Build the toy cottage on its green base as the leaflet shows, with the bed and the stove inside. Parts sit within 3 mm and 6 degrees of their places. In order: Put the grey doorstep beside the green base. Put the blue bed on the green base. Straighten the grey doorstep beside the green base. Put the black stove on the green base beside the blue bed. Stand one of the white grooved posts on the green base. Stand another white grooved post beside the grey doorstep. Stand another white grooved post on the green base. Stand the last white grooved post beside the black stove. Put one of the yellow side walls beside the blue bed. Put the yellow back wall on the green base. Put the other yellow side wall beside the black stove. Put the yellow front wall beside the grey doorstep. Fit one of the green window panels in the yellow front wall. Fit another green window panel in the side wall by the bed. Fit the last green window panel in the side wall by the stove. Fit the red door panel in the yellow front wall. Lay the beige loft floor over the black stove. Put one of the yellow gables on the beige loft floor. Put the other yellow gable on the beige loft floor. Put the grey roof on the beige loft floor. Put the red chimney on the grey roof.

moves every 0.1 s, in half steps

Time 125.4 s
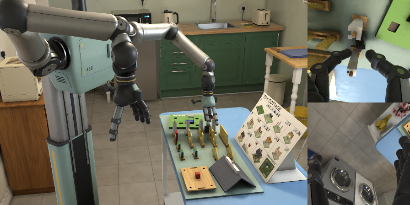C522 R476617489500600501557500582126t500425645i523574647m500574647r477574647e403528482 L569707679500600491486509599021t500520645i523397629m500481646r477397629e519586712

L496528497t500495500m500504500
L498518500t500496500m500504500
L496508499t500496500m500504500
L498502500t500496500m500505500
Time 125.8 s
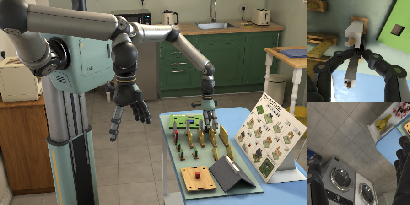C522 R476617489500600501557500582126t500425645i523574647m500574647r477574647e403528482 L569712678500600491486509599011t500515645i523397629m500486646r477397629e520588711

Lt500496500m500505500
Lt500496500m500505500
Lt500496500m500505500
Lt500498499i500501501m500505498r500501501
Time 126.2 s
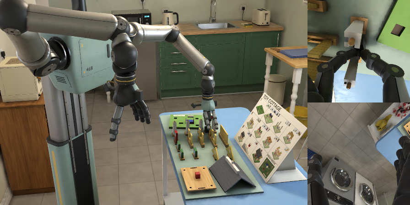C522 R476617489500600501557500582126t500425645i523574647m500574647r477574647e403528482 L569712678500600491486509599005t500512645i523397629m500489647r477397629e520588710

Lt500493497i500505504m500512495r500504504
Lt500489494i500506505m500518490r500506505
Lt500488494i500506505r500506505
L496494499t500487494i500506505m500518491r500506505
